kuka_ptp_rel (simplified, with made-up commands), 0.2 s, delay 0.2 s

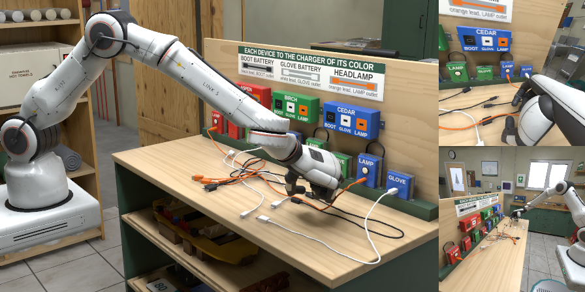R joints 52 39 87 -106 -47 136, 626 -433 52, 26 40 -88, 86 -52 2, 15, tips 24 40 155, 25 93 157, 9 61 105, -14 57 93, -30 55 85. Torso joints 517. Base. Camera -276 -1300 570, 55 78 -30, 81 -58 -2

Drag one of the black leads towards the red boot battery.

PTP_REL {A1 -3.20, A2 -5.69, A3 8.46, A4 1.84, A5 9.11, A6 1.06}
